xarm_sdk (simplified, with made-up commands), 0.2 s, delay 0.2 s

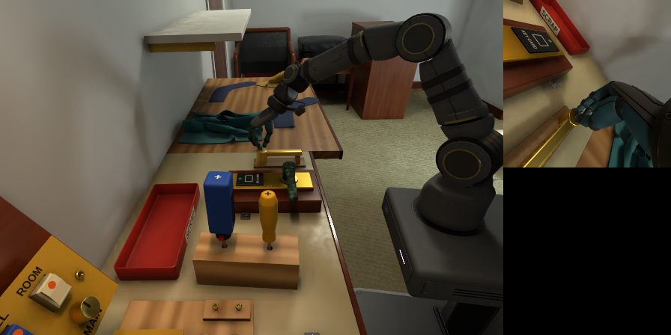R 529 -185 70, 0 0 -100, 94 33 0, 4, tips 13 30 104, 21 46 106, 6 47 105. Base. Camera 413 595 487, 16 -83 -53, -99 -17 -3
arm.set_servo_cartesian([529.3, -184.8, 69.8, -179.9, 0.2, 109.1])
arm.set_gripper_position(38)
arm.move_thumb(12.8, 30.0, 104.3)
arm.move_index(20.8, 45.8, 105.9)
arm.move_middle(5.6, 46.6, 105.4)
base.move(0.0, 0.0, 0.0)

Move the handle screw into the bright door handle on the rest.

arm.set_servo_cartesian([529.2, -184.5, 64.8, -179.9, 0.2, 109.1])
arm.set_gripper_position(0)
arm.move_thumb(13.5, 34.1, 103.2)
arm.move_index(20.0, 43.2, 105.0)
arm.move_middle(5.5, 45.4, 104.8)
base.move(-0.1, -0.1, 0.0)
